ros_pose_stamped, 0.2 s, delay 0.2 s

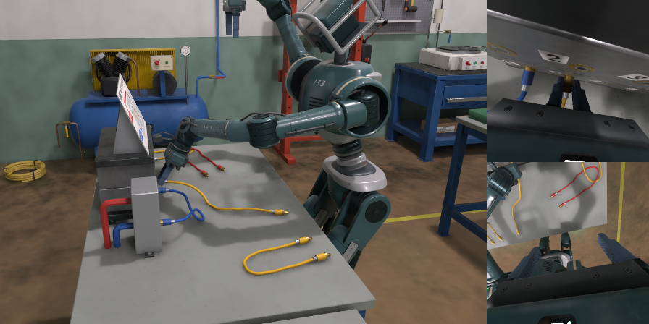R 347 -231 1368, 0 0 -100, 0 -100 0, 110. L 640 1 916, 51 -1 -86, 0 -100 1, 17. Base. Camera 689 1404 1517, -21 -91 -36, -97 23 1
right_pose: {position: {x: 0.3470, y: -0.2306, z: 1.3678}, orientation: {x: -1.000, y: 0.001, z: 0.000, w: 0.000}}
right_gripper: {position: 0.1100}
left_pose: {position: {x: 0.6404, y: 0.0005, z: 0.9164}, orientation: {x: 0.964, y: 0.001, z: 0.266, w: 0.007}}
left_gripper: {position: 0.0174}
base: {forward: 0.0000, left: 0.0000, turn_left: 0.000}

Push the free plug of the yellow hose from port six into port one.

left_pose: {position: {x: 0.6331, y: 0.0012, z: 0.9254}, orientation: {x: 0.965, y: 0.001, z: 0.264, w: 0.007}}
left_gripper: {position: 0.0363}
base: {forward: -0.0001, left: 0.0000, turn_left: 0.000}
